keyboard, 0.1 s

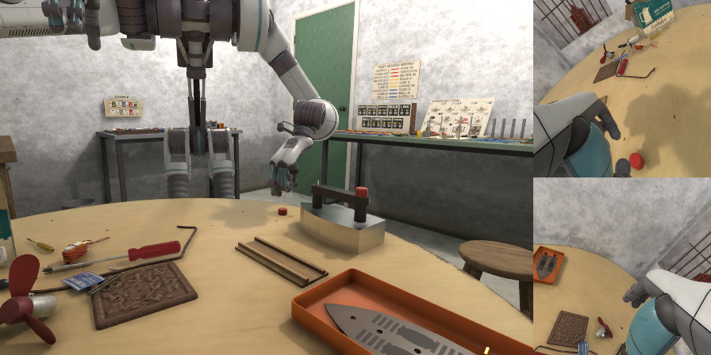R -310 -132 563, 0 100 0, 25 0 -97, 119, tips 21 -14 152, 30 130 154, 6 130 155. L 50 232 854, 0 100 0, 52 0 86, 20, tips 25 -30 133, 25 -86 135, 9 -54 93. Base. Camera 291, 0 21 98, 100 0 0

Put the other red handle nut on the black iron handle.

L> f4 x1
